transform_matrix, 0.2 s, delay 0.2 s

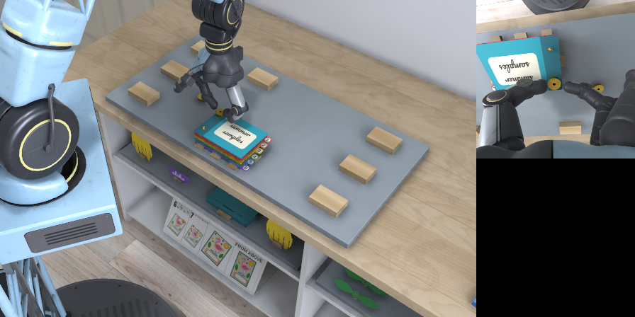R 454 241 67, -2 -4 -100, -40 92 -3, 28, tips 0 -27 158, 30 124 157, 0 24 161, -30 125 157. Camera 183 -741 973, 21 66 -72, 95 -31 0
matrix: -0.918 -0.397 -0.022 0.454 -0.396 0.918 -0.037 0.241 0.035 -0.025 -0.999 0.067; gripper: 0.028; thumb: 0.000 -0.027 0.158; index: 0.030 0.124 0.157; middle: 0.000 0.024 0.161; ring: -0.030 0.125 0.157

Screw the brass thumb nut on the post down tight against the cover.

matrix: -0.248 -0.968 -0.043 0.451 -0.967 0.250 -0.051 0.240 0.060 0.029 -0.998 0.067
